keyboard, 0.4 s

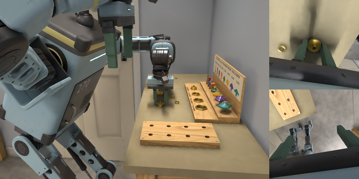R -35 95 501, 0 100 -1, -25 -1 -97, 110. L 104 380 881, 0 100 1, -99 0 13, 33. Base. Camera 396, -1 33 94, 100 4 0

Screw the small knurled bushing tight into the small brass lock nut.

L> d7 r17 w3 q4 x33
